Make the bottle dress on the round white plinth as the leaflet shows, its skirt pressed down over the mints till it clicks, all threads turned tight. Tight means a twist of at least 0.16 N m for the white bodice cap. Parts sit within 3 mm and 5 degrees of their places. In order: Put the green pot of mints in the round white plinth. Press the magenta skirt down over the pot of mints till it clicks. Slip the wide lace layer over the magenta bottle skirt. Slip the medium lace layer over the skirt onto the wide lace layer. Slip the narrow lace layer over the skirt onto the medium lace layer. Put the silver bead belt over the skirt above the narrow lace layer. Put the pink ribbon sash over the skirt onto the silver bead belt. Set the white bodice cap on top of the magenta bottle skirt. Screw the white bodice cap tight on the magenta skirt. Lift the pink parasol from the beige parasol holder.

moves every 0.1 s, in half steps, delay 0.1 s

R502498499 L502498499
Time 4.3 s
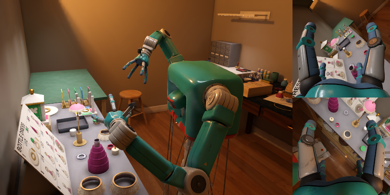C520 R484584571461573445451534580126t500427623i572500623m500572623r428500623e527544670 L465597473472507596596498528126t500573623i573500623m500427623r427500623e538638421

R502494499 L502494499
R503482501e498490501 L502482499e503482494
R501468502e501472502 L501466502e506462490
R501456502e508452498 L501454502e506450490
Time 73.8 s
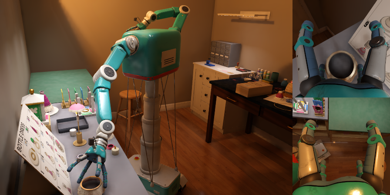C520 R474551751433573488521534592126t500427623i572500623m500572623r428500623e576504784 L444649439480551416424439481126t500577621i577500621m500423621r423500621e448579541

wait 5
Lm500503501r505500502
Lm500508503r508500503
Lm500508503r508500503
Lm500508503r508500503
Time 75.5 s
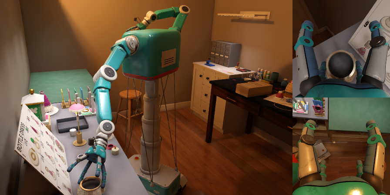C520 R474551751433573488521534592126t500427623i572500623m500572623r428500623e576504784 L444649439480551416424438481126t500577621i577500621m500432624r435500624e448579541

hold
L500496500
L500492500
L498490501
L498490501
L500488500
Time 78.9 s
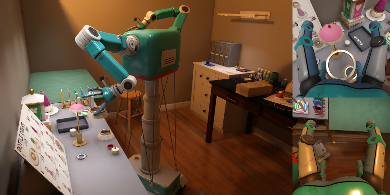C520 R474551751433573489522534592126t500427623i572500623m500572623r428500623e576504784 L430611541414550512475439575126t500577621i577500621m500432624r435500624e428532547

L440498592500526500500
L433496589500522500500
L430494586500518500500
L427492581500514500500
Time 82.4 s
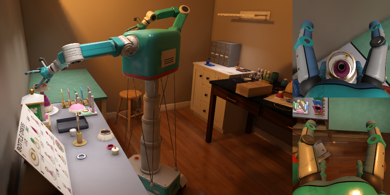C520 R474551751433573488522534592126t500427623i572500623m500572623r428500623e576504784 L322606631416550521482438576126t500577621i577500621m500432624r435500624e404554564

L503512501
L504528503
L505542502
L504552498
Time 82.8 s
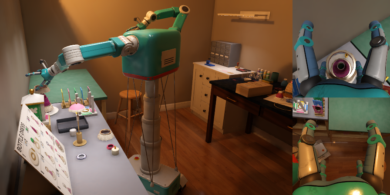C520 R474551751433573488522534592126t500427623i572500623m500572623r428500623e576504784 L323610632416550521482438576126t500577621i577500621m500432624r435500624e404556564

L502566499
L502574499
L503568501
L502554499
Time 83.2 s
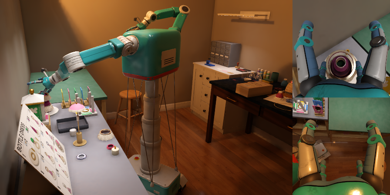C520 R474551751433573488522534592126t500427623i572500623m500572623r428500623e576504784 L323625632416550521482438576126t500577621i577500621m500432624r435500624e404566566

L500534500
L500520500
L502514499
L502514499
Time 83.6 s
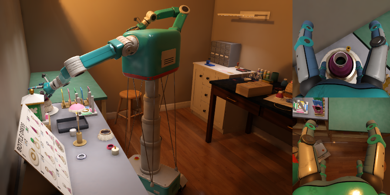C520 R474551751433573488521534592126t500427623i572500623m500572623r428500623e576504784 L323632632416550520482438576126t500577621i577500621m500432624r435500624e405572568

L502508499
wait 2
L500500500
Lm500504501r504500501
Lm500501500r501500500
L500498500t500501500i501500500m500499500r499500500
Lt500502499i502500498m500498500r498500500
L502494499t500504498i504500497m500497499r497500500
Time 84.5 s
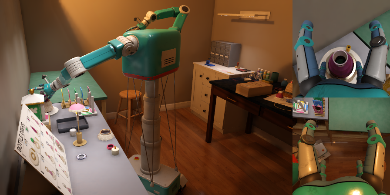C520 R474551751433573488522534592126t500427623i572500623m500572623r428500623e576504784 L323634632416550520482438576126t500578621i578500621m500431624r433500624e405573569

L502480499t500505497i505500496m500496498r496500499
L500462500t500503498i503500498m500491496r490500496
L500442500t500499500i499500501
L500430500
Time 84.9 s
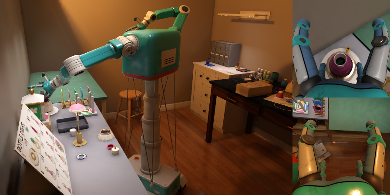C520 R474551751433573488522534592126t500427623i572500623m500572623r428500623e576504784 L323629632416550520482438576126t500582618i582500618m500425622r426500622e405571568

L500426500t500498501
L499430498t500499501r498500499
L500442500
L500460500
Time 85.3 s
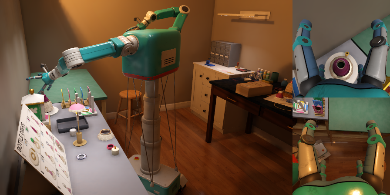C520 R474551751433573488522534592126t500427623i572500623m500572623r428500623e576504784 L323614632416550520482438576126t500580619i580500619m500421620r422500620e404560565

L500478500
hold
hold
hold
L519500485500498500500t500491504i490500504m500511503r509500503
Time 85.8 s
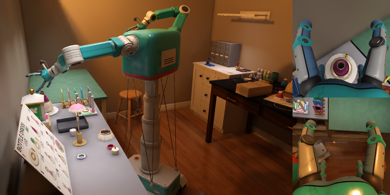C520 R474551751433573488522534592126t500427623i572500623m500572623r428500623e576504784 L323611632416550521482438576126t500579619i580500620m500421620r421500620e404557564

L543504469500494500500t500487504i486500504m500513503r512500503
L566508450500492500500
L582514437501490502500r506500501
L595518426500490504500t500498500
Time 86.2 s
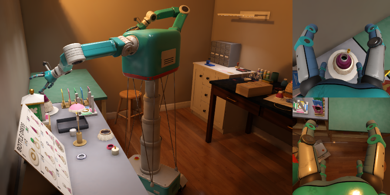C520 R474551751433573488521534592126t500427623i572500623m500572623r428500623e576504784 L331612626415550517479438576122t500568623i568500623m500433623r432500623e408553560

L601520421501490506500t500503499i497500500m500504501r504500501
L604522417503490510500t500500502i489500502m500511502r512500502
L604524417502492512500t500499500i500500499m500499500r501500500
L603526415501492515500i503500499m500497499r497500499
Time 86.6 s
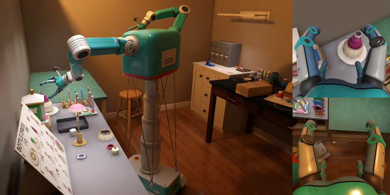C520 R474551751433573488521534592126t500427623i572500623m500572623r428500623e576504784 L352617609412546511476436574117t500568624i563500624m500438624r437500624e416543552

L601526416502492517500m500495499
L601526416501492515500
L602526418501492511500r499500500
L606526423500488504500
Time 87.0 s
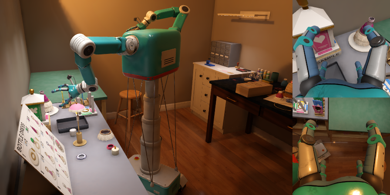C520 R474551751433573488522534592126t500427623i572500623m500572623r428500623e576504784 L373623591407536506479433572117t500566623i565500623m500435623r435500623e422542548

L609526428499484498500
L609526432500480487500
L611524436501476477500
L613522439502472474500
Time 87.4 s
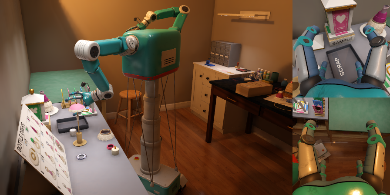C520 R474551751433573488521534592126t500427623i572500623m500572623r428500623e576504784 L397629575408538496470434569118t500566623i565500623m500435623r435500623e428546544

L615520443503472471500
L615516440505474475500
L615514438505474479500
L605512441503478485500
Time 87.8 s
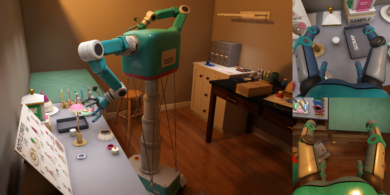C520 R474551751433573488521534592126t500427623i572500623m500572623r428500623e576504784 L421634561419556480445441558118t500566623i565500623m500435623r435500623e434547541

L590510447502482490500
L569506460502486495500e521518489
L547504473503492496500e515514494
L522502486
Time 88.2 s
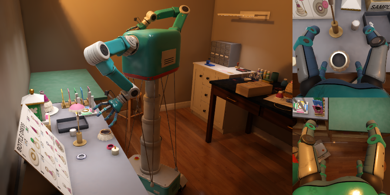C520 R474551751433573488521534592126t500427623i572500623m500572623r428500623e576504784 L441637550428563471432444548118t500566623i565500623m500435623r435500623e440550538

L508500494500498500500
L500498500
hold
hold
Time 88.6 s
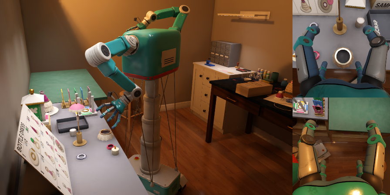C520 R474551751433573488522534592126t500427623i572500623m500572623r428500623e576504784 L444638548428563470431444547118t500566623i565500623m500435623r435500623e442550538

hold
hold
L498500501
hold
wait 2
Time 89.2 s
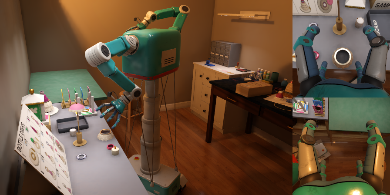C520 R474551751433573488521534592126t500427623i572500623m500572623r428500623e576504784 L444638548428563470431444547118t500566623i565500623m500435623r435500623e441550538

L490512498
L481526498
L476534497
L478536498
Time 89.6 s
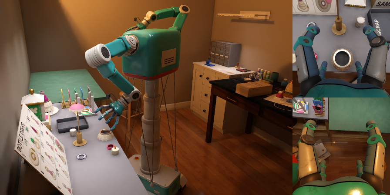C520 R474551751433573488521534592126t500427623i572500623m500572623r428500623e576504784 L441642548428563470431444547118t500566623i565500623m500435623r435500623e441552538

L485532497
L489528497
L493526499
L496524500
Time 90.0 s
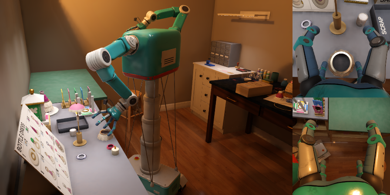C520 R474551751433573488521534592126t500427623i572500623m500572623r428500623e576504784 L438650547428563470431444547118t500566623i565500623m500435623r435500623e442557538

L497514499
hold
hold
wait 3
L502498499
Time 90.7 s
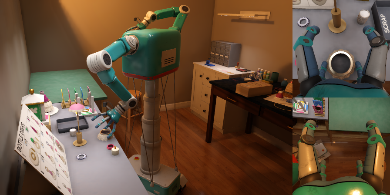C520 R474551751433573488521534592126t500427623i572500623m500572623r428500623e576504784 L438652547428563470431444547118t500566623i565500623m500435623r435500623e443559538

hold
L502498499
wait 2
Lm500509502r509500502
hold
Lm500509502r509500502
Lm500509501r509500501
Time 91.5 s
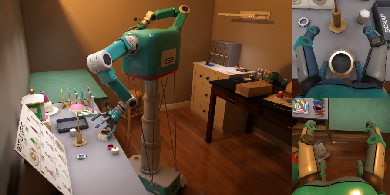C520 R474551751433573488521534592126t500427623i572500623m500572623r428500623e576504784 L438652547428563470431444547112t500566623i565500623m500440625r440500624e443559538

Lm500509501r509500501
Lm500509501r509500501
Lm500509501r509500501
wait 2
L500496500r507500500
L500492500
L500490500
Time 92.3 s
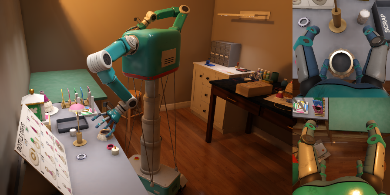C520 R474551751433573488521534592126t500427623i572500623m500572623r428500623e576504784 L438652547428563470431444547107t500566623i565500623m500446626r445500625e443559538

L500490500
L500490500
L500486500r504499500
L491476505500502500500m499504500r505499500
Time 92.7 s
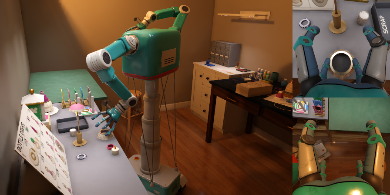C520 R474551751433573488521534592126t500427623i572500623m500572623r428500623e576504784 L438650547428563470431444547103t500566623i565500623m500449626r449500625e442557538

L476466510500504500500m499505500
L448466525500510500500m499505500r505499500
L422468536500514500500
L409468542500516500500
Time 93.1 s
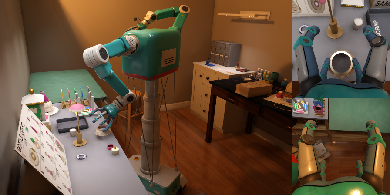C520 R474551751433573489521534592126t500427623i572500623m500572623r428500623e576504784 L432644550427563473433444549102t500566623i565500623m500450626r449500625e437551539

L405466547500516500500
L403466548500516500500
L403468548500516500500
L404468550500516500500
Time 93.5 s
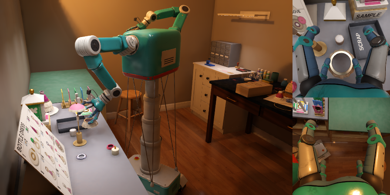C520 R474551751433573489522534592126t500427623i572500623m500572623r428500623e576504784 L412637560425563481439445557102t500566623i565500623m500450626r449500625e428540545

L408466552500514500500
L410466556500512500500
L410468558500512500500
L414466565500510500500
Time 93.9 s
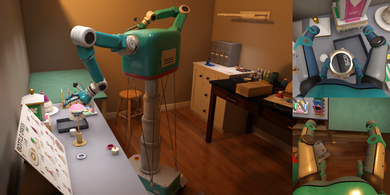C520 R474551751433573489522534592126t500427623i572500623m500572623r428500623e576504784 L392631571423563489446445563102t500566623i565500623m500450626r449500625e422530551

L420464571501508502500
L425458573501510502500
L427454572500512500500
L429450571500514500500
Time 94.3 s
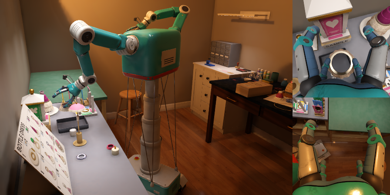C520 R474551751433573488522534592126t500427623i572500623m500572623r428500623e576504784 L374623586422563495451444567102t500566623i565500623m500450626r449500625e421526554

L429450571500516500500
L428450569500516500500
L425454568502516499500
L422462567502516499500
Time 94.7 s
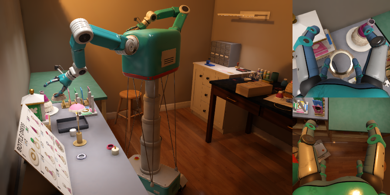C520 R474551751433573488522534592126t500427623i572500623m500572623r428500623e576504784 L359612602422563504458444572102t500566623i565500623m500450626r449500625e420526555

L419472569500516500500
L416484568500514500500
L414494569500514500500
L417504566498512501500
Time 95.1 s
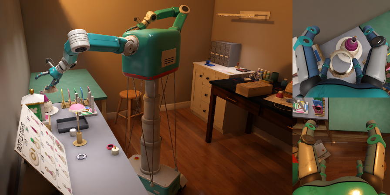C520 R474551751433573488521534592126t500427623i572500623m500572623r428500623e576504784 L341606617423563513466444576102t500566623i565500623m500450626r449500625e415540555

L423512560498510501500
L440512545500508500500
L459510530
L481504515
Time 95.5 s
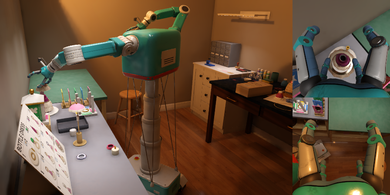C520 R474551751433573488522534592126t500427623i572500623m500572623r428500623e576504784 L324608630424563518472444578102t500566623i565500623m500450626r449500625e406556563

hold
hold
hold
hold
L501512497
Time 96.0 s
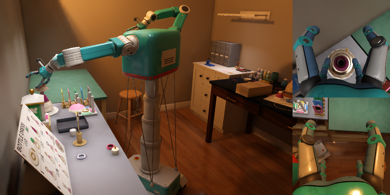C520 R474551751433573488521534592126t500427623i572500623m500572623r428500623e576504784 L322609632424563519473444578102t500566623i565500623m500450626r449500625e404558565

L501528497
L501544497
L500552500
L503556501
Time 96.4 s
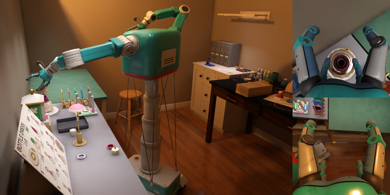C520 R474551751433573488522534592126t500427623i572500623m500572623r428500623e576504784 L322614631424563518473444578102t500566623i565500623m500450626r449500625e404562565

L502552499
L501536497
L502522499
L502516499
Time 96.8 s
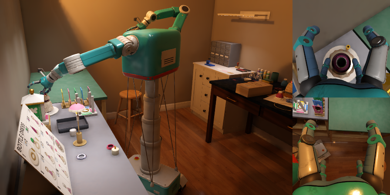C520 R474551751433573488522534592126t500427623i572500623m500572623r428500623e576504784 L322625631424563519473444578102t500566623i565500623m500450626r449500625e404569567

L502516499
L500508500
hold
hold
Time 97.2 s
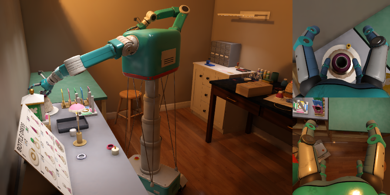C520 R474551751433573488521534592126t500427623i572500623m500572623r428500623e576504784 L322629631424563519473444578102t500566623i565500623m500450626r449500625e404571568

Lm500503500r503500500
L500496500m500501500r501500500
Lt500501500i501500500m500499500r499500500
L502492499t500502500i503500500m500498500r498500500
L502478499t500504500i504500500m500497501r497500501
L500460500t500505500i505500500m500496501r496500501
L500440500t500502499i502500500m500490499r489500499
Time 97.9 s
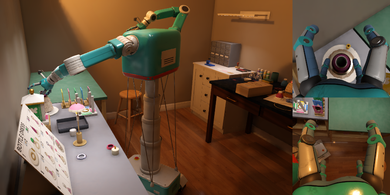C520 R474551751433573488522534592126t500427623i572500623m500572623r428500623e576504784 L322626632424563518473444578109t500569623i569500623m500447626r446500625e404568567

L500432500t500499500i498500500m500490498r489500498
L500440500t500497500m500490497r491500498
L502456499r494500499
L499474498m500496498r497500499
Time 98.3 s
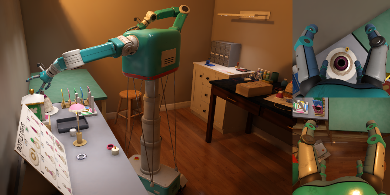C520 R474551751433573488521534592126t500427623i572500623m500572623r428500623e576504784 L322615632424563518473444578119t500569623i568500623m500437625r436500624e404561566

hold
hold
Lm500499500r499500500
L503496496t500495500i495500500m500504500r504500500
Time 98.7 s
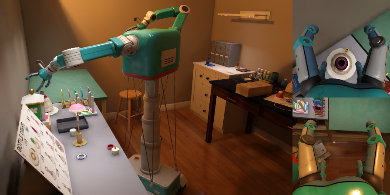C520 R474551751433573488522534592126t500427623i572500623m500572623r428500623e576504784 L322612631424563519473444578121t500568623i568500623m500433623r433500623e404559565

L507484483496492497500t500487500i487500500m500512500r512500500
L511468465494482492500i488500500m500512500
L519452441494474488500t500492500i488500500m500512500r511500500
L528444420493468486500t500495500i488500500m500512500r511500500
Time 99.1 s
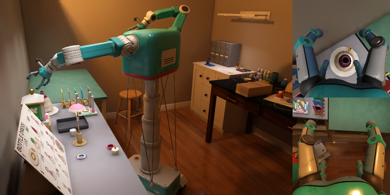C520 R474551751433573488522534592126t500427623i572500623m500572623r428500623e576504784 L323608626426566510464447577099t500556623i556500623m500444623r444500623e404556564

L538446404493464486500t500496500i488500500m500512500r511500500
L546452393494466485500t500495500i488500500m500512500r511500500
L551460386494470489500t500493500i488500500m500511500r511500500
L555470384495476491500t500491500i495500500m500505500r506500500
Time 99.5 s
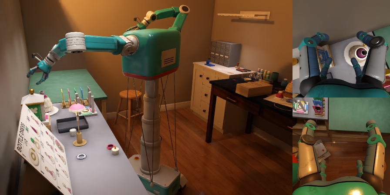C520 R474551751433573488521534592126t500427623i572500623m500572623r428500623e576504784 L332598604433573490441456567079t500550623i542500623m500458623r456500623e411539558

L560484386495482496500t500491500i495500500m500505500r505500500
L563492386495486498500t500490500r504500500
L566502387496488500500t500498500i493500499m500507499r507500499
L568508388496492500500t500498500i499500500m500501500r502500500
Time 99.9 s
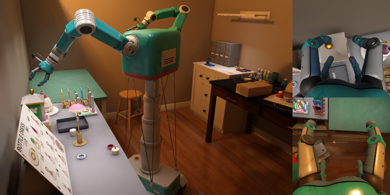C520 R474551751433573488522534592126t500427623i572500623m500572623r428500623e576504784 L345595580437575478431460561062t500539623i536500623m500464623r463500623e424515557

L571510389496492500500t500496499i496500499m500505499r505500499
L572510391496490500500t500490498i489500497m500511497r511500497
L574510394498488496500t500498500i502500500m500498500r499500500e542476499
L576508395499484494500e541482497
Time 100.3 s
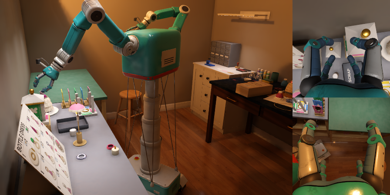C520 R474551751433573488522534592126t500427623i572500623m500572623r428500623e576504784 L362599553440574472426462556048t500533622i529500621m500471622r471500622e437501560

L578506394500480491500t500503501i507500502e536484500
L581504395501478488500e529484503
L582504397504476487500
L583502399508474485500
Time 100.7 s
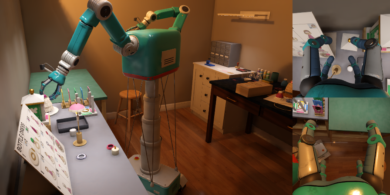C520 R474551751433573488521534592126t500427623i572500623m500572623r428500623e576504784 L377600533449578465417466545058t500536623i536500623m500465623r465500623e442498560

L585500400511470483500
L586498401513468482500
L588504405517464480500
L589516411521460480500
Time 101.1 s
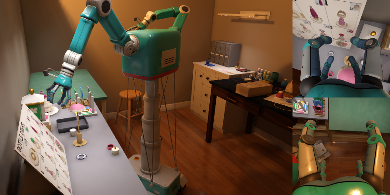C520 R474551751433573488521534592126t500427623i572500623m500572623r428500623e576504784 L396601512468587463406475522058t500536623i536500623m500464623r465500623e441495564

L585538425527456482500
L581560443529452483500
L568586467531450486500
L555606489528450490500
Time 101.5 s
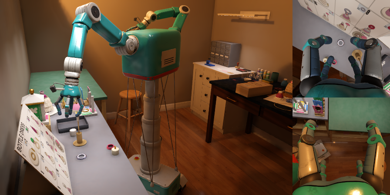C520 R474551751433573488521534592126t500427623i572500623m500572623r428500623e576504784 L414612497491596475402487486058t500536623i536500623m500464623r465500623e428506562

L540618511527454495500
L527620526524458499500
L516610535521464501500
L508594537514472502500
